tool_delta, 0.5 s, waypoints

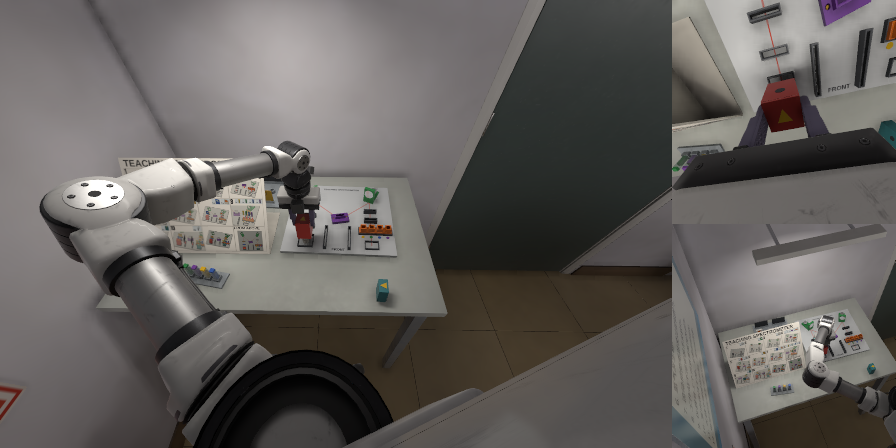R -100 543 502, 1 100 0, 100 -1 -5, 43. Base. Head -20 48. Camera 655, 0 74 67, 100 0 0

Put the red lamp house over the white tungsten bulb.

R500500522500500500491 B500500500 E500500
